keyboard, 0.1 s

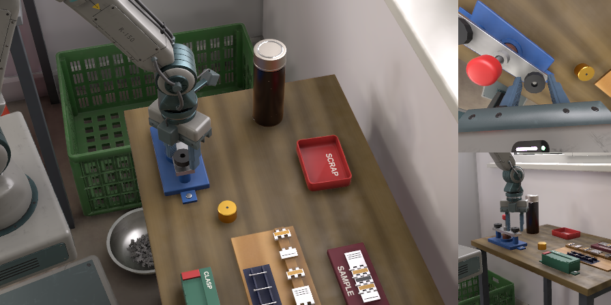R -107 1097 960, 0 100 0, 82 0 -58, 45. Base. Camera 1180, -1 75 66, 100 2 0

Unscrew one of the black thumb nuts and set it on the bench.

> e12
